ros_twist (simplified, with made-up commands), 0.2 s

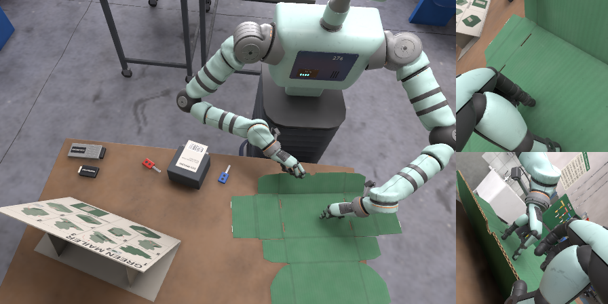R 359 -52 66, 36 39 -85, 58 62 53, 25, tips 16 14 90, 13 66 91, 5 36 62. L 480 75 15, 0 0 -100, -4 100 0, 35, tips 12 -6 105, 11 -70 108, 5 -38 53. Base. Camera 849 -314 1023, -52 2 -86, -3 100 4

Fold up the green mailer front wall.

right_twist: {linear: {x: 0.079, y: 0.010, z: 0.041}, angular: {x: -0.15, y: 0.12, z: 0.10}}
right_gripper: {position: 0.022}
right_thumb: {thumb_x: -0.006, thumb_y: 0.005, thumb_z: -0.002}
right_index: {index_x: 0.000, index_y: 0.000, index_z: 0.000}
right_middle: {middle_x: 0.000, middle_y: 0.000, middle_z: 0.000}
left_twist: {linear: {x: 0.000, y: 0.000, z: 0.000}, angular: {x: 0.00, y: 0.00, z: 0.00}}
left_gripper: {position: 0.034}
left_thumb: {thumb_x: 0.000, thumb_y: 0.000, thumb_z: 0.000}
left_index: {index_x: 0.000, index_y: 0.000, index_z: 0.000}
left_middle: {middle_x: 0.000, middle_y: 0.000, middle_z: 0.000}
cmd_vel: {linear: {x: 0.000, y: 0.000}, angular: {z: 0.00}}
